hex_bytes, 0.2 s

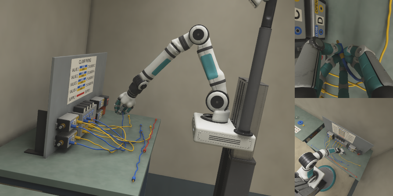R -106 446 1781, -41 84 36, 39 51 -76, 6, tips 0 -22 142, 10 -4 145, 4 3 143, -4 4 143, -9 -4 145. Base. Camera 565, 3 19 98, 99 -15 0

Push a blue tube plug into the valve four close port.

71B8937677A15A76ECD6A800800800800800800800800800800800800800800800800800800
